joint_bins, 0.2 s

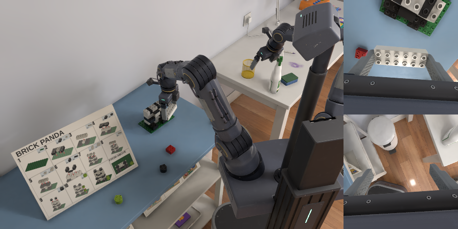R joints -11 21 16 96 -32 53 20, 509 -82 219, 37 13 -92, 33 -95 -1, 110. L joints 18 10 -7 104 -20 59 40, 374 402 126, 0 0 -100, 82 -57 0, 94. Torso joints 413. Base. Camera -792 570 1193, 72 -11 -68, -18 -98 -3

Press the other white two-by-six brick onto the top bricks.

128 128 128 128 128 128 128 254 148 144 144 86 131 152 83 195 128 128 128 128
